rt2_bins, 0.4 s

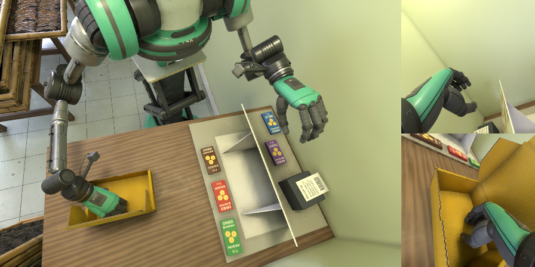R 374 -449 858, 2 2 -100, 87 50 3, 27, tips 15 25 125, 21 68 126, 4 67 126, -12 68 121, -28 69 109. L 539 42 1224, 70 -11 -71, -70 12 -71, 42, tips 14 -19 124, 21 -75 125, 4 -75 125, -12 -76 122, -27 -78 109. Base. Camera 537 -296 1606, -28 32 -91, 55 83 12

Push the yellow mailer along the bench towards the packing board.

0 161 131 128 128 128 128 190 128 129 128 128 128 128 128 128 128 128 128 128 128 128 128 128 128 128 128 128 128 145 128 128 128 128 128 128 128 128 128 128 128 128 128 128 128 128 128 128
